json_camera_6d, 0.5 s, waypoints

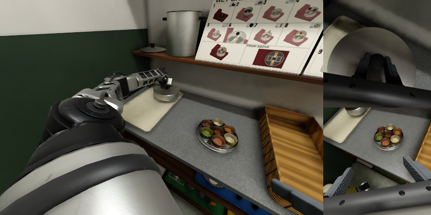R 251 127 177, -9 4 99, 99 -6 10, 110. L 37 -162 833, 19 15 97, 96 17 -22, 31. Base. Camera 481, 0 -79 -62
{"right": {"position": [0.251, 0.127, 0.177], "rotation": [-0.069, -0.997, 0.037, 0.993, -0.065, 0.095], "gripper": 0.110}, "left": {"position": [0.037, -0.162, 0.833], "rotation": [0.196, -0.975, 0.108, 0.961, 0.169, -0.219], "gripper": 0.031}, "base": [0.000, 0.000, 0.000]}

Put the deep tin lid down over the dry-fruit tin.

{"right": {"position": [0.251, 0.127, 0.177], "rotation": [-0.069, -0.997, 0.037, 0.993, -0.065, 0.095], "gripper": 0.110}, "left": {"position": [0.145, -0.089, 0.683], "rotation": [0.399, -0.916, 0.027, 0.827, 0.347, -0.443], "gripper": 0.020}, "base": [0.000, 0.000, 0.000]}
